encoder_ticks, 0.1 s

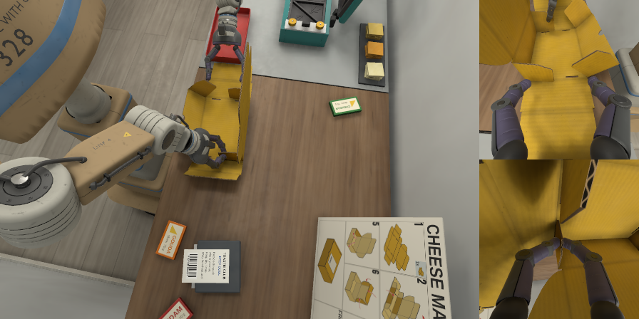R joints 82 10 -116 86 -42 -26 61, 458 -56 51, 39 23 -89, -20 97 16, 0, tips 0 -5 145, 0 9 146. L joints 55 53 -91 81 -24 33 125, 394 207 62, 13 -83 -54, -99 -13 -4, 95, tips 0 56 147, 0 -55 147. Torso joints 564. Base. Camera 584 -284 724, -10 32 -94, 97 25 -2
2981,2158,732,3031,1568,1752,2747,0,0,-5,145,0,9,146,2674,2656,1011,2971,1769,2418,3466,95,0,56,147,0,-55,147,564,0,0,2048

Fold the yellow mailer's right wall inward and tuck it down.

2977,2156,730,3023,1571,1755,2742,0,0,4,140,0,-8,139,2619,2608,1005,2873,1816,2454,3407,100,0,58,146,0,-57,147,564,0,0,2048
